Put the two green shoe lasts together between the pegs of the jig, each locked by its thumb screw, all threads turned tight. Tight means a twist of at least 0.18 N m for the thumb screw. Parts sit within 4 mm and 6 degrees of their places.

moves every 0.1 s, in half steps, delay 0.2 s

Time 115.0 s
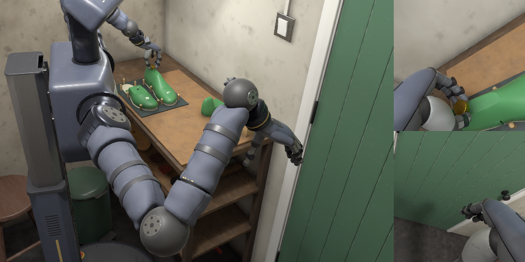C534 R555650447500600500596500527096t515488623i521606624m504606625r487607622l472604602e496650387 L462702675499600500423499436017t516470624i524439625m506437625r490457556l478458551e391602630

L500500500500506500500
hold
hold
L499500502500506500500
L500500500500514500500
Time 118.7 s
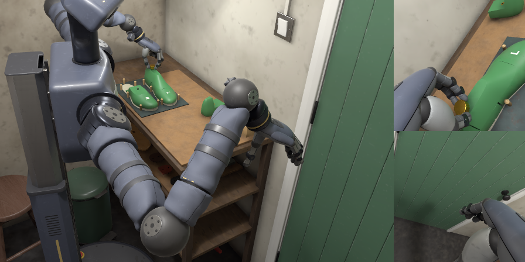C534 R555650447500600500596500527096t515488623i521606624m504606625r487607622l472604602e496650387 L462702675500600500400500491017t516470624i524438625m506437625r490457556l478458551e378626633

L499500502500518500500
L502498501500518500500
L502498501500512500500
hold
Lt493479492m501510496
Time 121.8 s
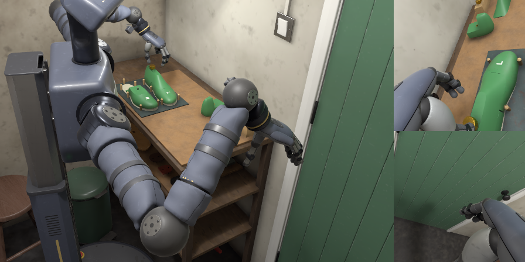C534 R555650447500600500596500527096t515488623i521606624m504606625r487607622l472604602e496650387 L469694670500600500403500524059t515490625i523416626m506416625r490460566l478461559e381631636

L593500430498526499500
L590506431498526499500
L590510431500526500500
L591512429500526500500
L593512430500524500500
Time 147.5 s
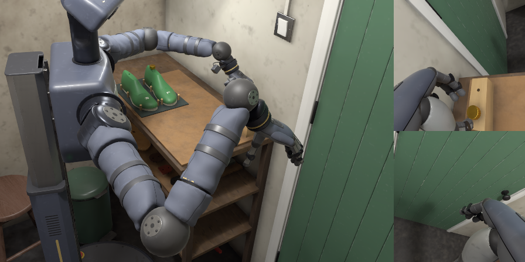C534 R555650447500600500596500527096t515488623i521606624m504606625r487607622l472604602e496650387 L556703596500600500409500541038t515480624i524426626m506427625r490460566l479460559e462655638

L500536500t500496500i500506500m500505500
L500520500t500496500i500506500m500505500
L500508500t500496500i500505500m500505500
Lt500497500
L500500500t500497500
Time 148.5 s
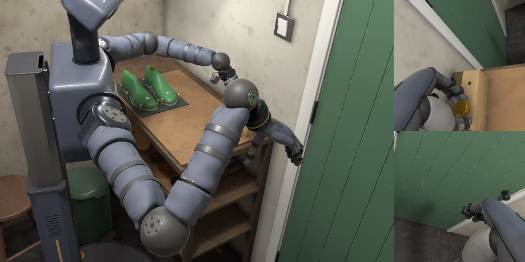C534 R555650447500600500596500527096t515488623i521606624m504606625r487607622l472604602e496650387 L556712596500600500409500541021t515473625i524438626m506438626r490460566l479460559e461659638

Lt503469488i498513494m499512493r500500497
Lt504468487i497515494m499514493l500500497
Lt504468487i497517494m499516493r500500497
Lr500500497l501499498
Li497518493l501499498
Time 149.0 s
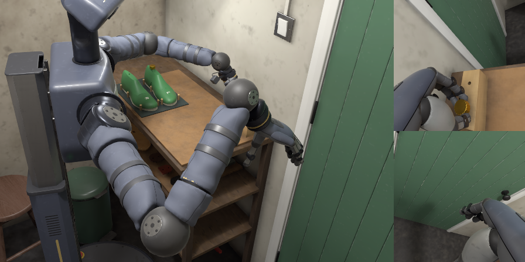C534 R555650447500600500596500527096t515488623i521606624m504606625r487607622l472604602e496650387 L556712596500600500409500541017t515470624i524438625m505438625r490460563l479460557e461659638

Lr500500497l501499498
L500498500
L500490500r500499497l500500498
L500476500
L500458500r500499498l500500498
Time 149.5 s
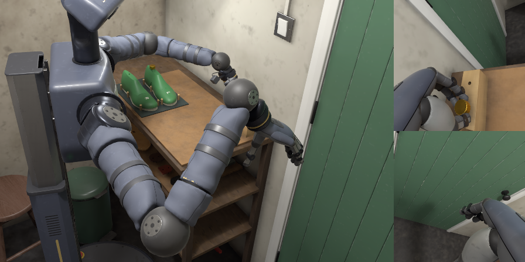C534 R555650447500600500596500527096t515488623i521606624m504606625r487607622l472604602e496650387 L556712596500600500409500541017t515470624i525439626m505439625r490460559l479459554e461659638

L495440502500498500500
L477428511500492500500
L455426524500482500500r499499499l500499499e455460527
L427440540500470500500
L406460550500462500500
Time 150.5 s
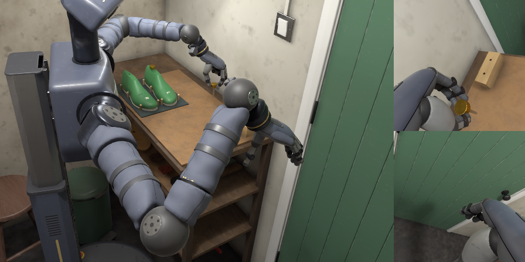C534 R555650447500600500596500527096t515488623i521606624m504606625r487607622l472604602e495650387 L527688612501600500400501500017t515470624i525439625m505439625r490458556l478458551e433647648

L400492562501456503500
L401494565500456500500
L404494569500456500500
L408496573499456502500
L412498575499454502500e413488464
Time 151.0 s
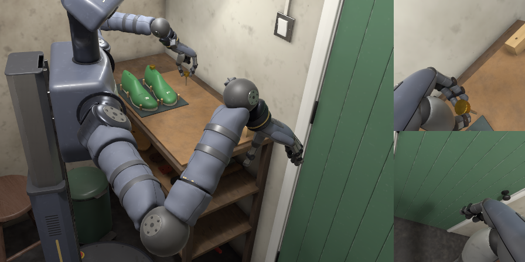C534 R555650447500600500596500527096t515488623i521606624m504606625r487607622l472604602e495650387 L502685628501600500407501463017t515470624i525439625m505439625r490457556l478458551e402641646

L410500574501456503500
L408500573501458503500
L403502566500458500500
L398504557500458500500
L396506549502460501500e432492440
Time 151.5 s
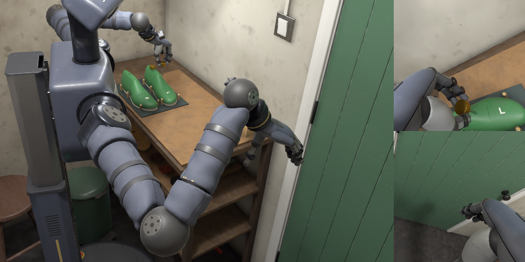C534 R555650447500600500596500527096t515488623i521606624m504606625r487607622l472604602e495650387 L473685650500600500434500425017t515470624i525439625m505439625r490457556l478458551e378636635

L395508542502462501500t505468487i496518493m501514494r500499500e438494436
L404510528499468502500e445496439
L415512514499474502500
L439512501502482501500
L461512492502490501500
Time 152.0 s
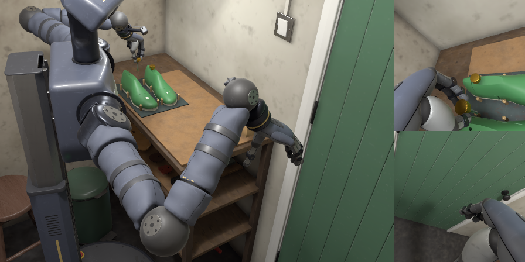C534 R555650447500600500596500527096t515488623i521606624m504606625r487607622l472604602e495650387 L445687661500600500464500407017t516471624i525439626m507439625r490457556l478458551e359634617

L483508494
L496502498
hold
hold
L500504500
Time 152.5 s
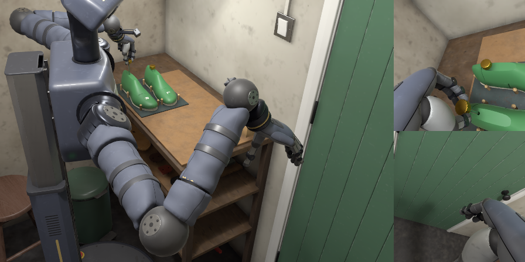C534 R555650447500600500596500527096t515488623i521606624m504606625r487607622l472604602e495649387 L438689660500600500470501404017t516471624i525439626m507439625r490457556l478458551e354633610

L500506500
L500506500
L500508500
L500508500
L501506498
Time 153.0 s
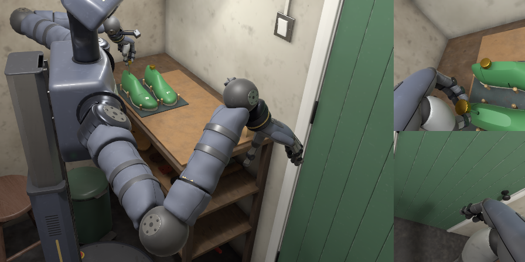C534 R555650447500600500596500527096t515488623i521606624m504606625r487607622l472604602e495649387 L438691660500600500470500404017t516471624i525439626m507439625r490457556l478458551e354633610

hold
L500500500
hold
hold
L500512500t505468486
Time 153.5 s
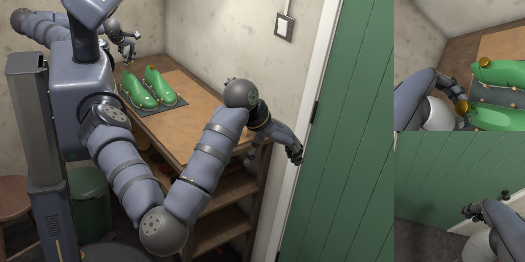C534 R555650447500600500596500527096t515488623i521606624m504606625r487607622l472604602e495649387 L438692660500600500470500404017t516471624i525439626m507439625r490457556l478458551e354633610

L500524500
L499528502
L499530502
L500528500e502512505
L500522500e501514503
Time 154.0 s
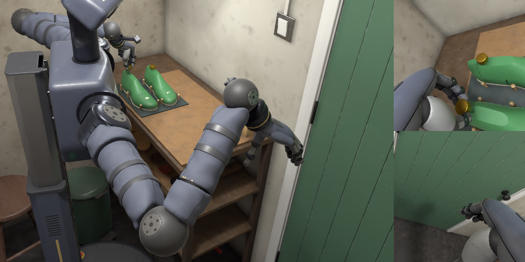C534 R555650447500600500596500527096t515488623i521606624m504606625r487607622l472604602e495649387 L438697660500600500470500404017t517470624i525438626m507439625r490457556l478458551e354633611

L500514500
L500508500500504500500
L500502500500522500500
L498502499500540500500
L500502500500554500500
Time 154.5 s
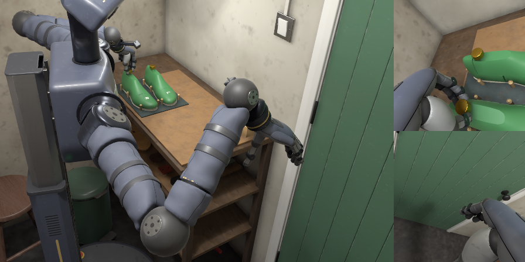C534 R555650447500600500596500527096t515488623i521606624m504606625r487607622l472604602e496650387 L438702660500600500469501405017t517470624i525438626m507439625r490457556l478458551e355635611

L500502500499562502500i495520492m498514494
L501502498500566500500e520424501
L500502500498560499500
L496502503500550500500
L497502501500548500500t500469487i499520492m500512494
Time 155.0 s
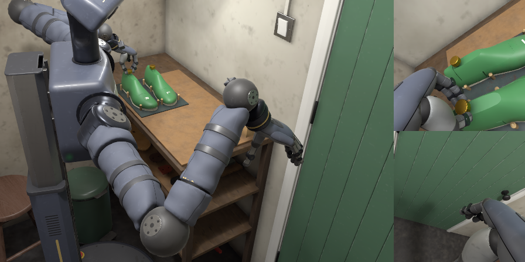C534 R555650447500600500596500527096t515488623i521606624m504606625r487607622l472604602e496650387 L438702660500600500423500437017t519470624i522437626m505440625r490457556l478458551e355623608

L497502501500550500500
L499502502500560500500t497469487
L500502500500576500500
L500500500499590502500
L500500500499600502500
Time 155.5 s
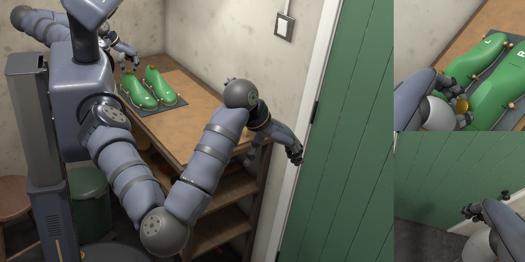C534 R555650447500600500596500527096t515488623i521606624m504606625r487607622l472604602e495650387 L438702660500600501403500476016t521470624i524438626m505441625r490457556l478458551e355630610

L502502501500604500500t498469487
L500500500500606500500
L500500500502606501500
L502500501501606503500
L501500498501604503500
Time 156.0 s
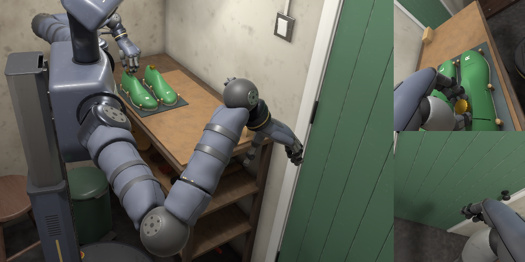C534 R555650447500600500596500527096t515488623i521606624m504606625r487607622l472604602e496650387 L438702660501600500430501572016t517470624i525438626m505439625r490457556l478458551e366642626

L501500498502604501500
L500500500502598501500
L500500500501576503500
L500500500501550503500
L500500500502526501500
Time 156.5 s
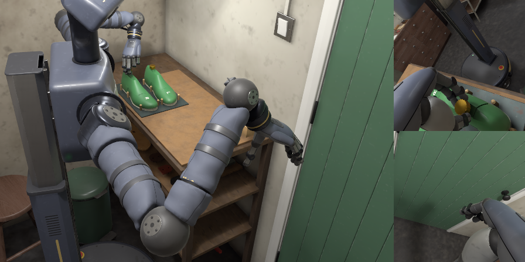C534 R555650447500600500596500527096t515488623i521606624m504606625r487607622l472604602e496650387 L438702660501600499518501598016t516470624i525438626m505439625r490457556l478458551e384641639

hold
hold
Lt500479493i497513495m500509496
L500500500500502500500t500495499i499503499m500502499
Lt500501500i500499500m500499500
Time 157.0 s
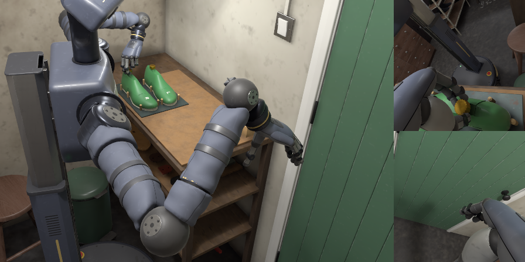C534 R555650447500600500596500527096t515488623i521606624m504606625r487607622l472604602e496650387 L438702660500600500534500594016t515470624i525438626m505439625r490457556l478458551e387641640

Lt500502500i500497500m500498500
L500500500502496501500t500503500i500497500m500497500
L500500500502488501500t500504500i500494500m500494500r500501501l500500501
L499500502500480500500t500507500i500492500m501490500r500502503l500502504e490506497
L499500502500470500500t500505500i499494500m501493500r500503505l500501503
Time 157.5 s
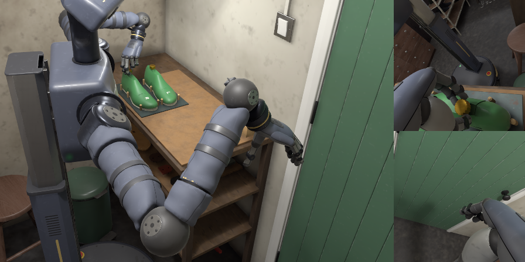C534 R555650447500600500596500527096t515488623i521606624m504606625r487607622l472604602e496650387 L438702660500600500533500594023t515473624i525435626m505436626r490457556l478458551e387641640

L497500501500438500500t500503500r500502506l501502505
L497500501500406500500r500500504l500500503
L497500501501392498500r500500502l500500503e431504459
L496498498501390498500r500500502l500500502
L497498496501388498500r500500502
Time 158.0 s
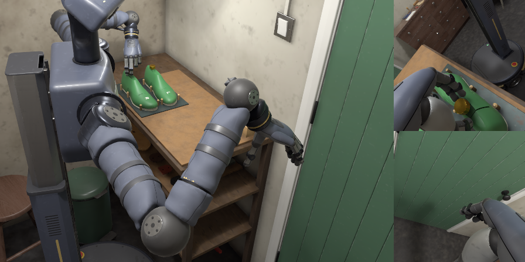C534 R555650447500600500596500527096t515488623i521606624m504606625r487607622l472604602e496650387 L438702660499600500475499597036t515479624i524428626m506428626r490459563l478460557e380641637

L499500497500388500500t500499500r500500502
L500500500500388500500r500500502l501500501e433490429
L500498500501392498500
L501498498502404496500
L501498498501414498500l500501501
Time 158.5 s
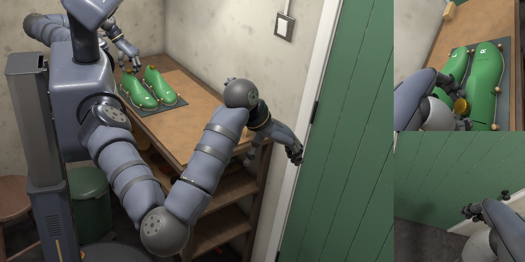C534 R555650447500600500596500527096t515488623i521606624m504606625r487607622l472604602e496650387 L438702660499600499403499525036t515478624i524428626m506428626r490460565l479460559e360640620

L500500500502424501500
L501500498502438501500
L501500498501450498500
L501500498499454497500e521442499
L501500498498456499500e509478500
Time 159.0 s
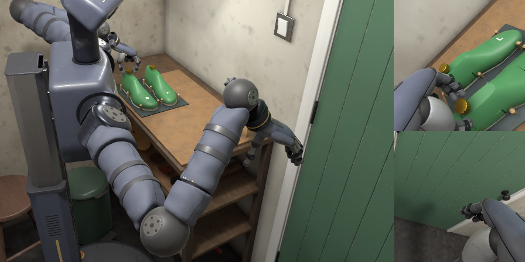C534 R555650447500600500596500527096t515488623i521606624m504606625r487607622l472604602e495650387 L437702660499600500411499455035t515478624i524428626m506428626r490460566l479461560e356622609

L500500500500452500500
L499500502500440500500e480550499
L501500503500432500500
L501498503502426501500
L502500501502410501500
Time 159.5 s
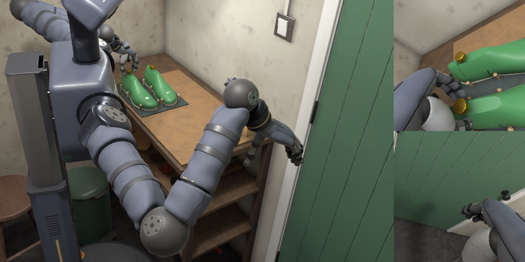C534 R555650447500600500596500527096t515488623i521606624m504606625r487607622l472604602e495650387 L438702659500600499443499418035t515478624i524428626m506428626r490460566l479461560e356620609

L502500501500396500500e547546572
L502500501500390500500
L502502501500394500500
L502502501499414502500
L501500498498438504500
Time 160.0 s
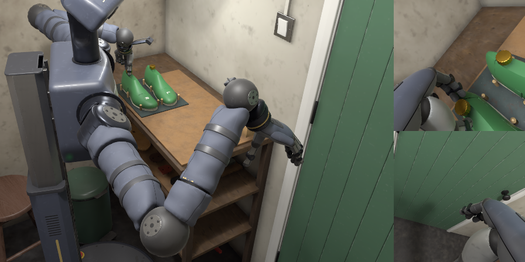C534 R555650447500600500596500527096t515488623i521606624m504606625r487607622l472604602e495650387 L438702660501600500531500405035t515478624i524428626m506428626r490460566l479461560e365633624

L499500497499468502500e530516521
hold
hold
L500500500
Lt500496500i500506500m500506500
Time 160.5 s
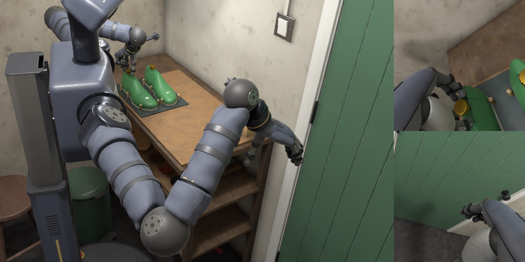C534 R555650447500600500596500527096t515488623i521606624m504606625r487607622l472604602e496650387 L438702660500600501564500423035t515478624i524428626m506428626r490460566l479461560e376637633

L500500500500504500500
L499500497500506500500t500496500i500507500
Lt500496500i500507499m500506499
L498500499i500506499m500506499
Lt500496500i500501500m500505500
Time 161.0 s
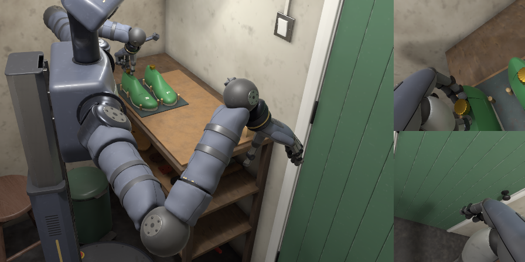C534 R555650447500600500596500527096t515488623i521606624m504606625r487607622l472604602e496650387 L438702660500600500562500421025t515474624i524434626m506434626r490460566l479461560e375637633

Lt499500500i500501500m500499500
Lt500494498i499504499m500501499r500500499l500499499
L500500500500504500500t501489497i499508498m500505498r500500497l501500497
L500500500500522500500i499507498m500505498
L498500499500548500500i499508498m500506498r500500497l501499497
L498500499500576500500t501490498m500505498r500500497l501500497
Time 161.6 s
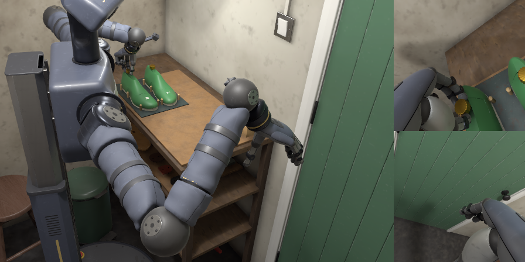C534 R555650447500600500596500527096t515488623i521606624m504606625r487607622l472604602e496650387 L438702660500600500562500421021t515472624i524436626m506436625r490460566l478461559e375637633

L498500499500598500500i499507498e428474424
L498500499500608500500t500488497r500500497l500500498
L499500497500608500500t500487496i498508497m500505498r500500497l500500498
L498502499500594500500t500486496i498510497m500506498l500500498e468456442
L498502499498580499500r500499497l500499498
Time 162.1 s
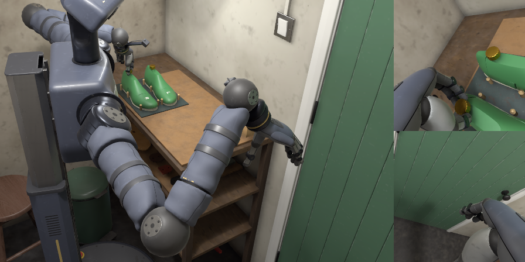C534 R555650447500600500596500527096t515488623i521606624m504606625r487607622l472604602e496650387 L438702660500600500490500400019t516471624i524436626m506438625r490460561l479461555e360630617

L499502497498572499500
L501500498499556497500
L500500500499542497500
L498500499500538500500r499499499l500499499e523470512
L497500501500536500500
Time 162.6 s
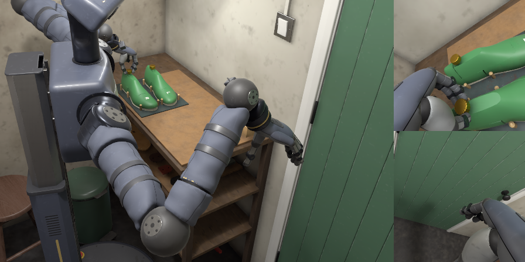C534 R555650447500600500596500527096t515488623i521606624m504606625r487607622l472604602e496650387 L438702660500600500426499433018t516470624i524436626m506438625r491459557l479460552e359613609

L497500501500536500500t500488497i498509498
L498500499500544500500t499492498i499508498m500504498r500498499
L498502499500562500500
L500502500500578500500
L499500502500592500500t500490497m500505498
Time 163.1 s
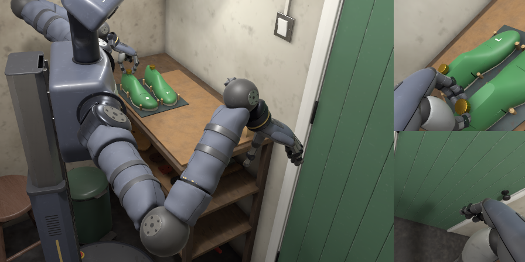C534 R555650447500600500596500527096t515488623i521606624m504606625r487607622l472604602e495650387 L437702660500600500407500464019t516471624i524436626m506438625r490458556l478459551e357621610

L499500502499602502500t500491498i498507498m500504499
L500502500499608502500t500490497m500505498
L500502500502610501500t500488497i498508497
L499500502502610501500t501487496i499509497m500506498
L497500501499610502500t501486496
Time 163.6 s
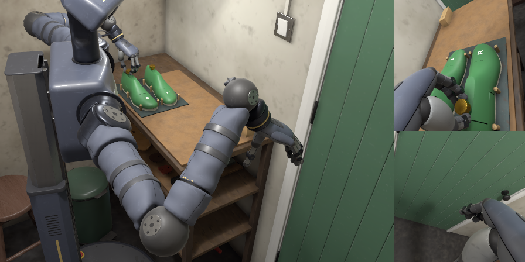C534 R555650447500600500596500527096t515488623i521606624m504606625r487607622l472604602e495650387 L438702660500600500413500550019t515471624i524437626m506438625r490457556l478459551e363639622

L498500499499610502500
L500500500502610501500t500489497
L500500500500594500500t500491498i498507498m500504498
L498500499499568502500t500492498
L498500499501542503500t500496499i499503499m500502499
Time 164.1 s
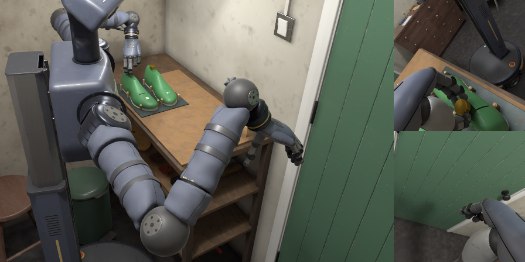C534 R555650447500600500596500527096t515488623i521606624m504606625r487607622l472604602e495650387 L438702660500600501501499600018t515471624i525437625m506438625r490457556l478459551e382640638

L498500499500518500500t500499500i501500500m500500501
L500500500500502500500t500501500i501498500m500498500
L497500501500492500500t500502500i500497500m500497500
L497500501500484500500t500503500i500496500m500496500
L500500500500476500500t500503500m500497500
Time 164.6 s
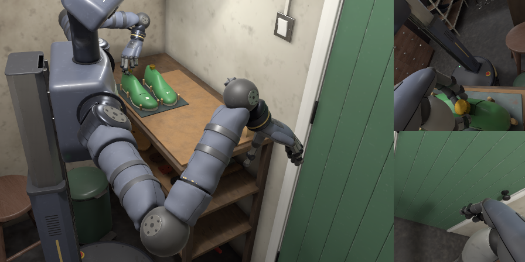C534 R555650447500600500596500527096t515488623i521606624m504606625r487607622l472604602e495650387 L438702660500600500536500593021t515472624i525436626m506437625r490457556l478459551e387640640

L500500500500450500500t500501500e477504488
L498500499500416500500t500501500i500498500m500498500r500502504l500500502
L498498499500396500500i499499500m500498500l500501503
L498498499500390500500r500502507l501502506e428500451
L498498499501388498500r500500504
